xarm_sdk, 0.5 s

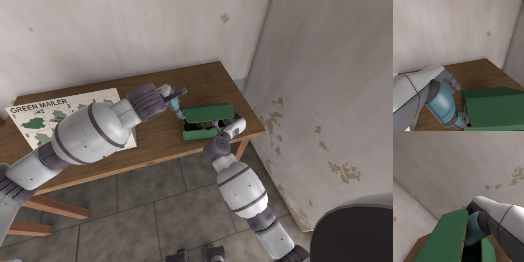R 628 -249 121, 93 -2 -36, -1 -100 1, 0, tips 27 51 152, 31 68 156, 6 68 153. L 602 -2 229, 13 -40 -91, -97 -24 -3, 70, tips 21 -13 153, 30 -103 154, 6 -103 155. Base. Camera 119 -10 743, 57 -8 -82, -14 -99 0
right.set_servo_cartesian([627.7, -249.0, 120.6, 178.6, -69.1, 0.5])
right.set_gripper_position(0)
right.move_thumb(26.9, 51.2, 151.9)
right.move_index(30.9, 67.7, 155.9)
right.move_middle(5.8, 68.2, 153.4)
left.set_servo_cartesian([602.3, -2.3, 228.9, -177.9, -24.8, -77.0])
left.set_gripper_position(500)
left.move_thumb(21.1, -12.7, 153.5)
left.move_index(30.1, -103.1, 154.4)
left.move_middle(5.7, -103.1, 154.7)
base.move(0.0, 0.0, 0.0)

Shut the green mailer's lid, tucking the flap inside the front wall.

right.set_servo_cartesian([628.4, -249.5, 118.4, 179.6, -68.6, -0.3])
right.move_thumb(29.8, 84.2, 135.0)
right.move_index(28.2, 39.6, 142.8)
right.move_middle(6.6, 56.1, 146.8)
left.set_servo_cartesian([616.8, -72.4, 230.2, -185.4, -8.8, -86.4])
left.set_gripper_position(504)
left.move_index(29.6, -102.4, 154.4)
left.move_middle(5.9, -103.1, 154.8)
